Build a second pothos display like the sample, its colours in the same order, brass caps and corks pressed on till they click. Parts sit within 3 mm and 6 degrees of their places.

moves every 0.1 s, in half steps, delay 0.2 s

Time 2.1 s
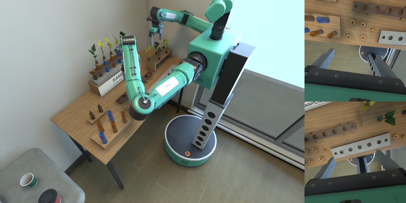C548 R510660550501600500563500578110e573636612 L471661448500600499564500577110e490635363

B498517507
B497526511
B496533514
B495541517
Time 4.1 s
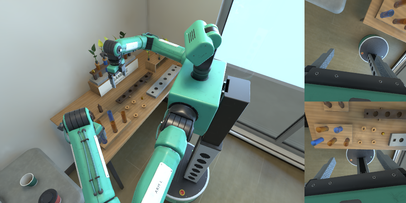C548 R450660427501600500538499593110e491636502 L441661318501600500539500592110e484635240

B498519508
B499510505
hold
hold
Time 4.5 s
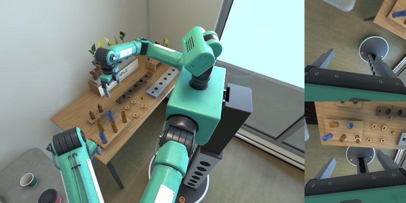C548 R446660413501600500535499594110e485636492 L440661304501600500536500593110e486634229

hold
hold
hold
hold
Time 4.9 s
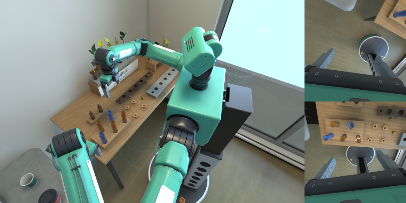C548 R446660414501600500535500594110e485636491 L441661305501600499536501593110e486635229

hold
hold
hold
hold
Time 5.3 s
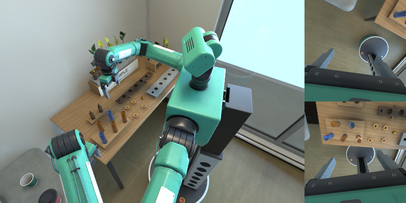C548 R446660413501600500535499594110e485636491 L440661304501600499536500593110e486635229

R491500503500502500460e502484501
R474508507500506500460e503470502
R454530513500508500460e507458504
R439554518499508502462e502460497
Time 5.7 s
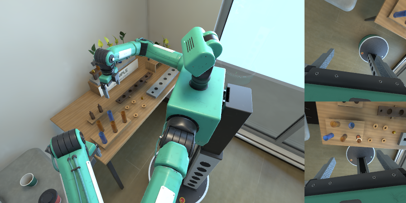C548 R444660414501600500536499593091e486633492 L440661304501600499536500593110e486635229

R427572522499508502500e493492488
R424580522499510502500
R425584521501510503500
R426586519501508503500
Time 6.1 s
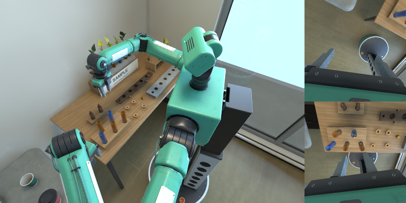C548 R430672417501600500541499591042e485630490 L441661304500600499536500593110e486635229

R426586519499508502500
R429586518499510502500
R430588519501510503500
R430590519501508503500
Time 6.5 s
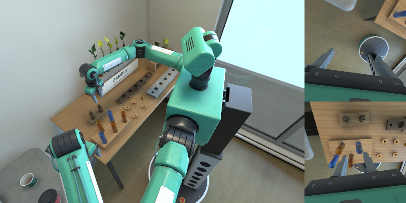C548 R414691420501600500548500588042e481639484 L440661304500600499536500593110e486635229

R432592518501508503500
R437592517501508503500
R446590513501508503500
R457584511499508502500
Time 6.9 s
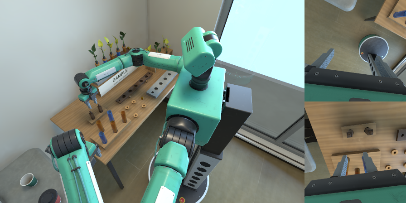C548 R399710423501600500553500585042e476649473 L440661304500600499536500593110e486635229

R474566507
R490546505502502501500
R499524502502502501500
hold
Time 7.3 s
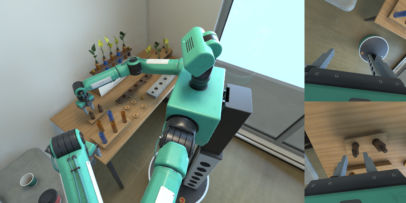C548 R391726425501600500557500582042e474656464 L440661304501600499536500593110e486635229

hold
hold
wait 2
R506496502
hold
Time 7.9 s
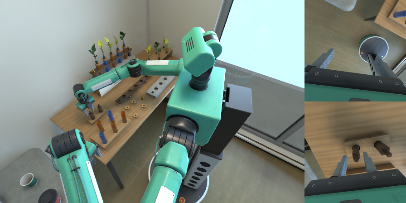C548 R390728425500600500557500582042e474657464 L440661304501600499536500593110e486635229

R505496503
hold
hold
R504510500
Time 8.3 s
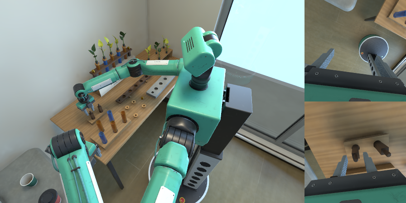C548 R391728425500600500557500582042e475657464 L440661304501600499536500593110e486635229

R507522500
R506532502
R505534503
R504530500
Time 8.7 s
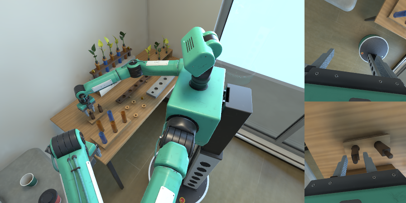C548 R391732425500600500557500582042e475659464 L440661304501600499536500593110e486635229

R503520502499500502460
R504512500500500500460
R503504502500500500466
hold
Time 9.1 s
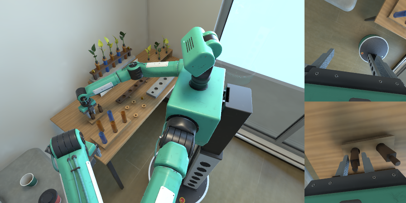C548 R391737425500600500557500582020e475662463 L440661304501600499536500593110e486635229

hold
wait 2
R504482500
R504458500
R508428503
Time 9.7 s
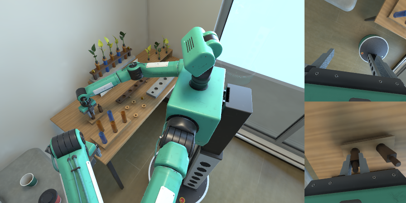C548 R391736425500600500557500582019e475661463 L440661304501600499536500593110e486635229

R518410509
R541410522
R563424536
R585452550
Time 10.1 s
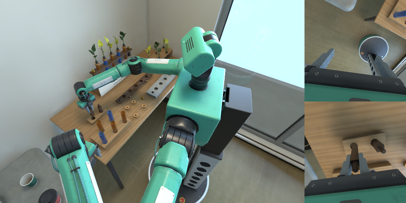C548 R395720427500600500557500582019e477653473 L440661304501600499536500593110e486635229

R597480556498498499500
R603500559
R603508559
R603512559
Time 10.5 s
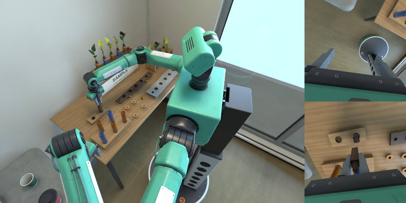C548 R413714438499600500557501583019e488650495 L441661305501600499536500593110e486636229

R603512559
R604512560
R604512560
R604514560501498498500
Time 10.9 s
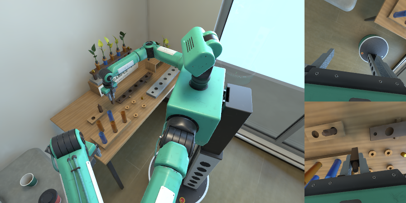C548 R433716451499600500557501582019e504650513 L440661304501600499536500593110e486636229

R603514559
R603512559
R603510559
R604512560
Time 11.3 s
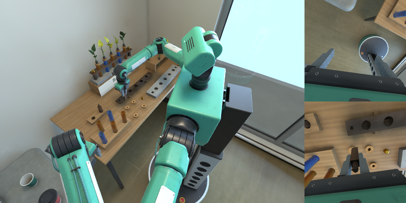C548 R454719463499600500556500583019e523651526 L440661304501600499536500593110e486636229

R604512560
R603512559
R601510558498498499500
R601512558
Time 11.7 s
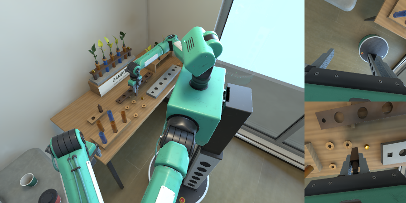C548 R475721476499600500556500583019e547650535 L441661305501600499536500593110e486636229

R601514558
R591516554
R580520546
R558524532501500498500
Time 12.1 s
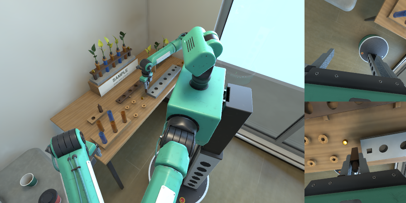C548 R495724489499600499555501584019e572648538 L441661305501600499536500593110e486636229

R534526517
R515516507
hold
hold
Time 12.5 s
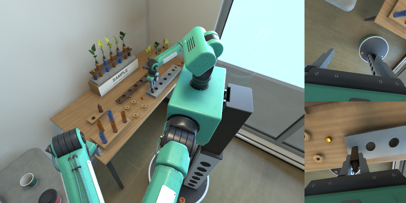C548 R503729493500600500555500584019e582647537 L441661305501600499536501593110e486635229

hold
hold
hold
hold
R498500499
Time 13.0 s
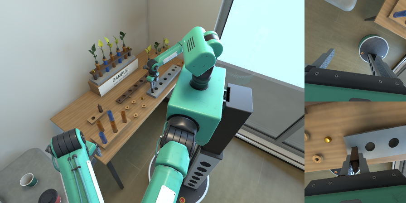C548 R504729493500600500555500584019e582647537 L441661305500600499536500593110e486635229

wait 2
R503498499
hold
R504500498
R505504496
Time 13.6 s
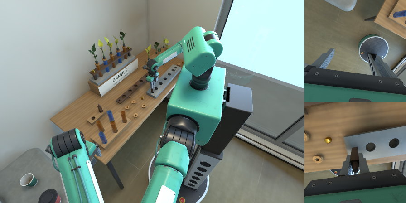C548 R503729493500600500555500584019e581647537 L441661305501600499536501593110e486635229

R505508496
R504508498
R503506499
R503506499
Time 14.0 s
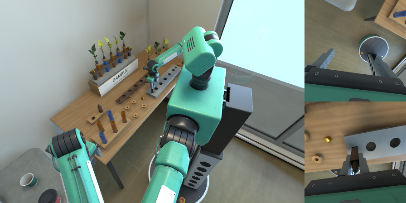C548 R504730493500600500555500584019e581648537 L441661305500600499536500593110e486635229

R503508499
R501510498
R503510499e492496502
R503508499
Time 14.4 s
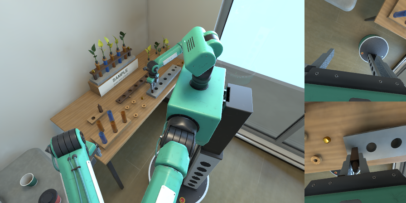C548 R504732493500600500555500583019e581648537 L441661305500600499536500593110e486635229

R503508499
R503510499
R503508499
R503508499
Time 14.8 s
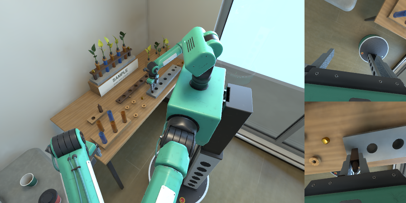C548 R504734493500600500555500584019e580648537 L441661305501600499536500593110e486635229

R503508499
hold
hold
R503498499
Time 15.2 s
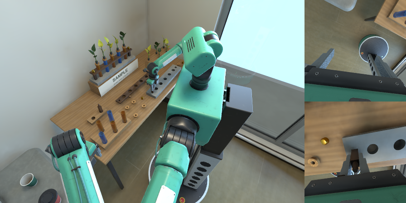C548 R504736493500600500555500584019e579648537 L441661304500600499536500593110e486635229

hold
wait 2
R503500499500500500523
hold
R502502501
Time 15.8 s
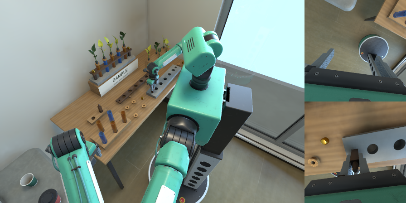C548 R504736493500600500555500584019e579648537 L441661305501600499536500593110e486635229

hold
R501492498
R501474498
R501456498
